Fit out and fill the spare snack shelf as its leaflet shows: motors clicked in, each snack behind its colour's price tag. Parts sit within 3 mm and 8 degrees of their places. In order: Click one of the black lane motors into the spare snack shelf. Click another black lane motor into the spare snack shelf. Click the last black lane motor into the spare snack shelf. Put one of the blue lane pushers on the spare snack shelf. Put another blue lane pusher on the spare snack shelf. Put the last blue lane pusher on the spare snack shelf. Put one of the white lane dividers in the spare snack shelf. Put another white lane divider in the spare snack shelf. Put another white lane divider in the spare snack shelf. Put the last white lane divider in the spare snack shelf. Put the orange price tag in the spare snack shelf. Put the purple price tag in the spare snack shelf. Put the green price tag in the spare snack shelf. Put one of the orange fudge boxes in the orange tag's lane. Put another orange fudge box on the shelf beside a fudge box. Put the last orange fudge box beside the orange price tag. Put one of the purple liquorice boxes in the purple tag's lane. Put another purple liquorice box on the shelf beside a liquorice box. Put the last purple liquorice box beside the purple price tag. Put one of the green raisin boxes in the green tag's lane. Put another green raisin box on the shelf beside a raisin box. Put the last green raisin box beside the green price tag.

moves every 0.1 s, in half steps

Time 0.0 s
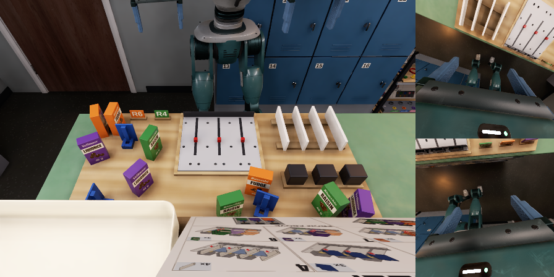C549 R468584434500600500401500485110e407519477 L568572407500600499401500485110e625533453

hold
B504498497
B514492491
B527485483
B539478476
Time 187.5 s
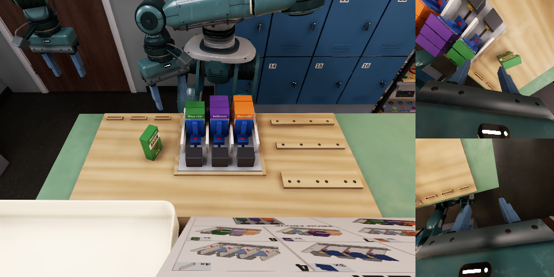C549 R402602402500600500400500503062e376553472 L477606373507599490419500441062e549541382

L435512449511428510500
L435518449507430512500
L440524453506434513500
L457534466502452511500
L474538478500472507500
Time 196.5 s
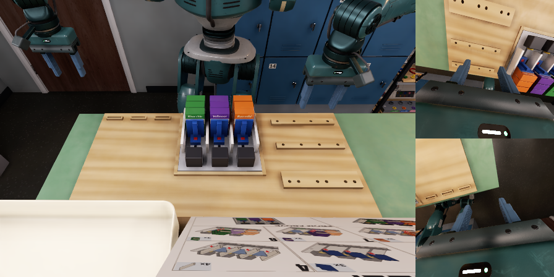C549 R402602402500600500400500503062e376553472 L572602365500600500400500504062e629552413

hold
hold
hold
hold
hold
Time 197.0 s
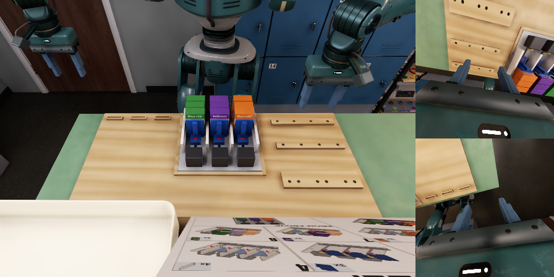C549 R402602402500600500400500503062e376553472 L572602366500600500400500504062e629552413

done
